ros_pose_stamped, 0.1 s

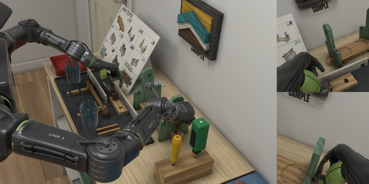R 649 -122 106, 15 38 -91, 98 7 19, 12, tips 16 28 124, 16 66 125, 6 45 63, -10 43 56, -22 42 51. L 490 179 91, 20 -36 -91, -98 -8 -18, 18, tips 15 -24 124, 15 -70 125, 6 -43 74, -10 -40 66, -21 -39 60. Base. Camera 167 -993 916, 28 77 -57, 94 -33 2
right_pose: {position: {x: 0.6488, y: -0.1215, z: 0.1063}, orientation: {x: -0.655, y: -0.726, z: -0.195, w: 0.073}}
right_gripper: {position: 0.0123}
right_thumb: {thumb_x: 0.0158, thumb_y: 0.0280, thumb_z: 0.1243}
right_index: {index_x: 0.0160, index_y: 0.0660, index_z: 0.1253}
right_middle: {middle_x: 0.0065, middle_y: 0.0447, middle_z: 0.0628}
right_ring: {ring_x: -0.0098, ring_y: 0.0428, ring_z: 0.0561}
right_little: {little_x: -0.0220, little_y: 0.0422, little_z: 0.0509}
left_pose: {position: {x: 0.4895, y: 0.1791, z: 0.0910}, orientation: {x: 0.709, y: -0.674, z: 0.199, w: 0.063}}
left_gripper: {position: 0.0176}
left_thumb: {thumb_x: 0.0151, thumb_y: -0.0241, thumb_z: 0.1240}
left_index: {index_x: 0.0150, index_y: -0.0700, index_z: 0.1251}
left_middle: {middle_x: 0.0062, middle_y: -0.0434, middle_z: 0.0740}
left_ring: {ring_x: -0.0098, ring_y: -0.0402, ring_z: 0.0658}
left_little: {little_x: -0.0211, little_y: -0.0388, little_z: 0.0598}
base: {forward: 0.0000, left: 0.0000, turn_left: 0.000}

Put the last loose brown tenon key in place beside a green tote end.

right_pose: {position: {x: 0.6478, y: -0.1163, z: 0.0943}, orientation: {x: -0.655, y: -0.726, z: -0.196, w: 0.072}}
right_gripper: {position: 0.0000}
right_thumb: {thumb_x: 0.0181, thumb_y: 0.0481, thumb_z: 0.1182}
right_index: {index_x: 0.0183, index_y: 0.0476, index_z: 0.1196}
right_ring: {ring_x: -0.0099, ring_y: 0.0431, ring_z: 0.0561}
right_little: {little_x: -0.0216, little_y: 0.0422, little_z: 0.0508}
left_gripper: {position: 0.0177}
left_thumb: {thumb_x: 0.0150, thumb_y: -0.0242, thumb_z: 0.1240}
left_index: {index_x: 0.0144, index_y: -0.0695, index_z: 0.1252}
left_middle: {middle_x: 0.0061, middle_y: -0.0435, middle_z: 0.0740}
left_ring: {ring_x: -0.0099, ring_y: -0.0402, ring_z: 0.0658}
left_little: {little_x: -0.0209, little_y: -0.0388, little_z: 0.0596}
